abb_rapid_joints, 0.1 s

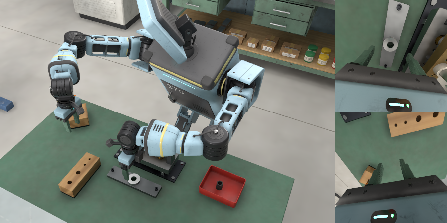R joints 136 43 -102 89 103 -91 -55, 556 -261 184, 0 0 -100, 99 17 0, 46. L joints 120 16 -94 86 -87 87 -11, 528 37 93, 0 0 -100, -99 -16 0, 88. Torso joints 393. Base. Camera 1128 655 1212, -58 -43 -69, -60 80 0
T_ROB_R: MoveAbsJ [136.1,42.8,-102.1,89.1,103.3,-91.0,-54.9], vmax, fine, tool0;
T_ROB_R: g_MoveTo 46.0;
T_ROB_L: MoveAbsJ [120.1,16.0,-93.6,85.9,-87.4,87.0,-10.8], vmax, fine, tool0;
T_ROB_L: g_MoveTo 88.3;
Set_torso [393.4];
Set_base [0.0,0.0,0.0];

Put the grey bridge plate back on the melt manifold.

T_ROB_L: MoveAbsJ [120.1,16.0,-93.7,85.9,-87.3,87.0,-10.4], vmax, fine, tool0;
Set_base [0.0,0.2,0.0];
